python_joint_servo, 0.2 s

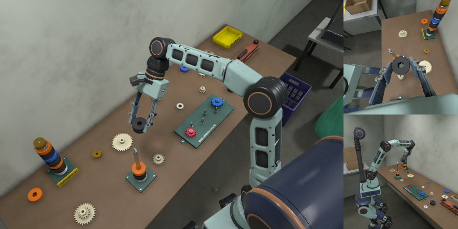R joints 26 25 46 81 16 84 -97, 471 197 300, -21 51 -84, 92 38 0, 55. Torso joints 262. Base. Camera -35 397 1071, 49 -33 -80, -55 -84 1
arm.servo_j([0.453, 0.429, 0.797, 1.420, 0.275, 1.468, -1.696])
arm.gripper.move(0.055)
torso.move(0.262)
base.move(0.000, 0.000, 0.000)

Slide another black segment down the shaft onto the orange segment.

arm.servo_j([0.447, 0.345, 0.834, 1.507, 0.327, 1.437, -1.679])
arm.gripper.move(0.044)
